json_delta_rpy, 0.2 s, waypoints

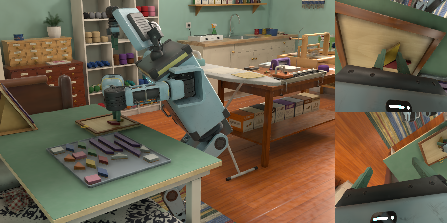R 292 -403 1196, 0 0 -100, 0 100 0, 110. L 362 -27 856, 0 0 -100, -34 94 0, 30. Base. Camera 646 1889 1455, -28 -92 -28, -96 29 -1

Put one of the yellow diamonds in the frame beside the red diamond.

{"right": {"position": {"x": 0.4, "y": 0.1, "z": 0.0}}, "left": {"position": {"x": 0.2, "y": 1.0, "z": 0.0}, "grip": 0.37}, "base": {"forward": 0.0, "left": 0.1, "turn_left": 0.0}}
